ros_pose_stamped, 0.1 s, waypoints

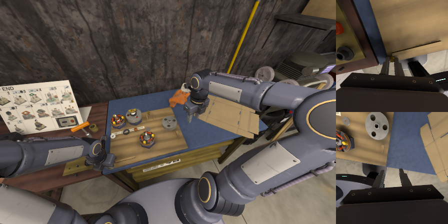R 376 -246 204, -1 0 -100, 27 -96 0, 40. L 319 218 26, 0 0 -100, -34 -94 0, 12. Base. Camera 48 -21 666, 65 -18 -74, -27 -96 0
right_pose: {position: {x: 0.3760, y: -0.2459, z: 0.2036}, orientation: {x: 0.991, y: 0.136, z: -0.003, w: 0.001}}
right_gripper: {position: 0.0400}
left_pose: {position: {x: 0.3189, y: 0.2183, z: 0.0264}, orientation: {x: -0.985, y: 0.171, z: 0.001, w: 0.001}}
left_gripper: {position: 0.0118}
base: {forward: 0.0000, left: 0.0000, turn_left: 0.000}

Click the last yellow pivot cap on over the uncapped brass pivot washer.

right_pose: {position: {x: 0.3763, y: -0.2460, z: 0.2035}, orientation: {x: 0.991, y: 0.136, z: -0.003, w: 0.000}}
left_pose: {position: {x: 0.3189, y: 0.2184, z: 0.0318}, orientation: {x: -0.986, y: 0.167, z: 0.000, w: 0.001}}
left_gripper: {position: 0.0000}
base: {forward: 0.0008, left: -0.0008, turn_left: 0.000}
